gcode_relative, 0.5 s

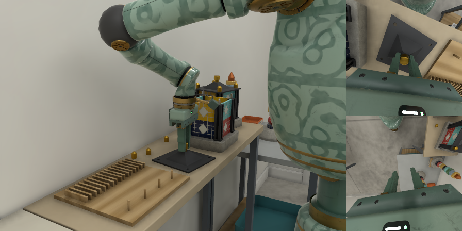R 361 -347 372, 1 0 -100, 78 62 1, 34. L 385 186 47, 0 0 -100, -55 84 0, 23. Base. Camera -383 701 379, 82 -51 -25, -53 -85 0

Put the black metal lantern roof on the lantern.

T2 G91 G1 X1.0 Y-0.5 Z78.3 A0.0 B0.0 C0.0 S0.1
